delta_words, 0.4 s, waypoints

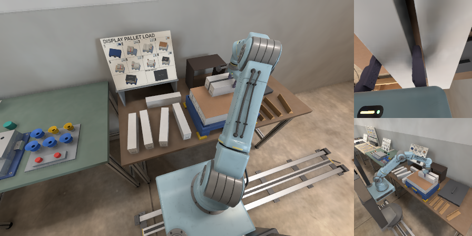R 329 531 694, -1 100 1, -29 -1 96, 52. Base. Camera 770, 0 80 60, 100 0 0

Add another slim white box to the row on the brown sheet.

R away 2 open 7 B500500500
